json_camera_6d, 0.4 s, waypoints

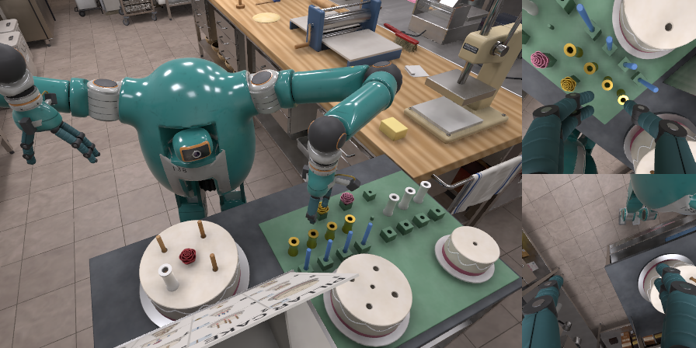R -478 -41 749, 3 71 71, 100 -7 4, 126, tips 0 -75 146, 12 74 147, -12 74 147. L 138 88 771, 5 70 71, -42 66 -62, 42, tips 0 30 146, 12 -29 147, -12 -29 147. Base. Camera 786, -2 -71 -71
{"right": {"position": [-0.478, -0.041, 0.749], "rotation": [-0.076, -0.704, 0.706, 0.997, -0.073, 0.035], "gripper": 0.126, "thumb": [0.000, -0.075, 0.146], "index": [0.012, 0.074, 0.147], "middle": [-0.012, 0.074, 0.147]}, "left": {"position": [0.138, 0.088, 0.771], "rotation": [0.906, 0.271, -0.326, -0.421, 0.659, -0.623], "gripper": 0.042, "thumb": [0.000, 0.030, 0.146], "index": [0.012, -0.029, 0.147], "middle": [-0.012, -0.029, 0.147]}, "base": [0.000, 0.000, 0.000]}

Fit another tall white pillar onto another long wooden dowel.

{"right": {"position": [-0.478, -0.041, 0.749], "rotation": [-0.076, -0.703, 0.707, 0.997, -0.072, 0.036], "gripper": 0.126, "thumb": [0.000, -0.075, 0.146], "index": [0.012, 0.074, 0.147], "middle": [-0.012, 0.074, 0.147]}, "left": {"position": [0.275, 0.059, 0.829], "rotation": [0.971, 0.143, -0.193, -0.237, 0.698, -0.676], "gripper": 0.042, "thumb": [0.000, 0.030, 0.146], "index": [0.012, -0.029, 0.147], "middle": [-0.012, -0.029, 0.147]}, "base": [0.000, 0.000, 0.000]}
